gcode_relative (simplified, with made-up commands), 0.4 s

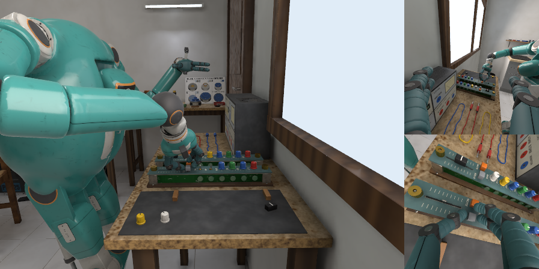R 372 -163 63, 11 64 -76, 89 28 36, 13, tips 0 -17 145, 12 12 146, -12 16 147. L 368 293 339, 29 -96 -7, -96 -29 4, 126, tips 0 75 145, 12 -74 147, -12 -74 147. Base. Camera 425 -809 314, -1 97 -25, 100 1 -2

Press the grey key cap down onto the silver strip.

T1 G91 G1 X-2.9 Y-0.4 Z13.8 A0.2 B1.3 C0.2 S14.7
T1 M100 (index) 0.0 1.2 -0.4
T1 M100 (middle) 0.0 0.0 -0.9
